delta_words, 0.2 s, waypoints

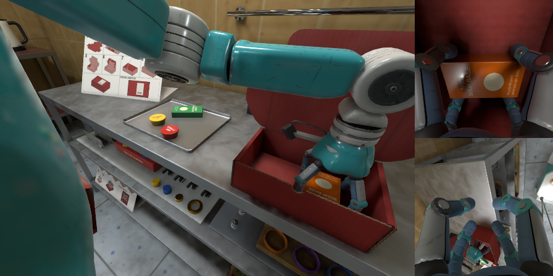R 419 135 -119, 18 86 48, -98 18 5, 36, tips 0 -24 123, 24 0 123, 0 25 123, -24 0 123. L 225 276 223, 2 100 0, -19 0 98, 89, tips 0 52 123, 51 0 123, 0 -50 123, -50 0 123. Base. Head 49 34. Camera 1055, 0 57 82, 100 0 0

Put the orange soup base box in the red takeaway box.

R open 1t500500500i499500500m500500500r500500500 L right 0 tipaway 0 open 7t500502500i502500500m500496500r495500500 B500500500 E499500
